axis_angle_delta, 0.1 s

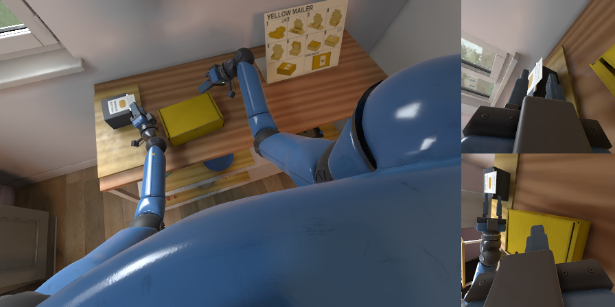R 665 -165 139, 32 68 -66, 30 -74 -61, 0. L 724 117 97, 99 11 -6, -2 -34 -94, 32. Base. Camera 84 -26 767, 37 -18 -91, -43 -90 0

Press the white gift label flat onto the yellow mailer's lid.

right position: 0.0 0.0 0.0; gripper: 0.1
left position: 1.7 0.2 -0.2; rotation: -0.48 0.43 0.76 0.1
base: 0.0 0.0 0.0
